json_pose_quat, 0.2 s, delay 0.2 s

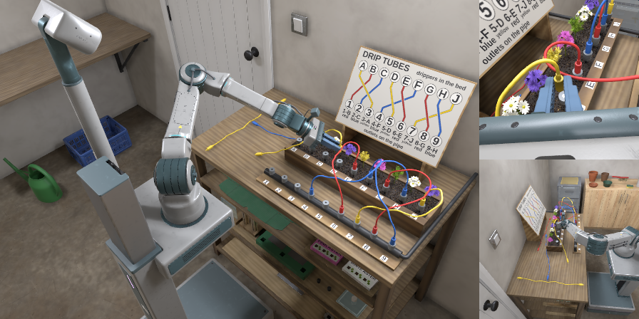R 594 -236 165, 43 -75 -50, -86 -50 2, 12. Base. Camera -359 -851 1149, 46 57 -68, 72 -69 -9
{"arm": {"position": [0.594, -0.236, 0.165], "rotation": [0.254, 0.753, -0.429, 0.429], "gripper": 0.012}, "base": [0.000, 0.000, 0.000]}

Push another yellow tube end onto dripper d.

{"arm": {"position": [0.596, -0.243, 0.153], "rotation": [0.259, 0.743, -0.429, 0.444], "gripper": 0.000}}
